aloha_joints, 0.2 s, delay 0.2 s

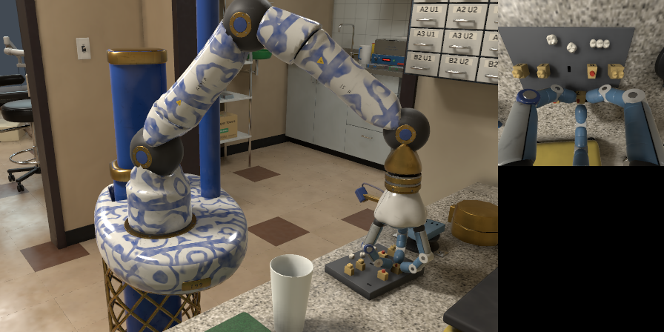R joints -45 33 2 94 -4 50 -25, 418 363 26, 7 2 -100, 27 96 3, 17, tips 0 -17 132, 15 8 133, -14 8 133. Torso joints 518. Base. Camera 995 -148 463, -88 34 -32, 35 94 1
[-0.787, 0.574, 0.034, 1.636, -0.076, 0.874, -0.431, 0.12, 0.000, -0.017, 0.132, 0.015, 0.008, 0.133, -0.014, 0.008, 0.133, 0.518, 0.000, 0.000, 0.000]

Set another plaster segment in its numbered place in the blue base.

[-0.787, 0.577, 0.034, 1.635, -0.076, 0.872, -0.431, 0.00, 0.000, -0.015, 0.132, 0.012, 0.007, 0.132, -0.009, 0.005, 0.133, 0.517, 0.000, 0.000, 0.000]
